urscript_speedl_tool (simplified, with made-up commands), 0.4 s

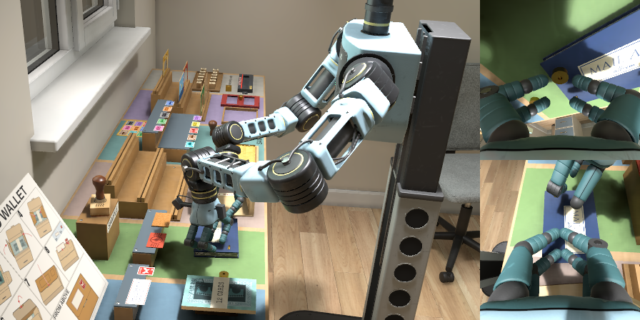R 4 751 1265, 2 71 -71, -100 0 -2, 0, tips 18 -6 130, 19 7 130, -19 8 130, -19 -5 130. L -24 775 1138, 16 98 -8, 47 0 88, 28, tips 19 22 109, 19 -22 109, -19 -22 109, -19 22 109. Base. Camera 795, 2 42 90, 100 -6 0

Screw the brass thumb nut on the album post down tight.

right: speedl(in_tool([0.000, 0.000, 0.000, 0.00, 0.00, 0.00]), a=5)
right: rq_move(255)
right: set_thumb([0.000, 0.000, 0.000])
right: set_index([0.000, 0.000, 0.000])
right: set_middle([0.000, 0.000, 0.000])
right: set_ring([0.000, 0.000, 0.000])
left: speedl(in_tool([0.016, 0.037, 0.011, -0.32, 0.00, -1.87]), a=5)
left: rq_move(192)
left: set_thumb([0.000, 0.000, 0.000])
left: set_index([0.000, 0.000, 0.000])
left: set_middle([0.000, 0.000, 0.000])
left: set_ring([0.000, 0.000, 0.000])
set_base([0.000, 0.000, 0.000])
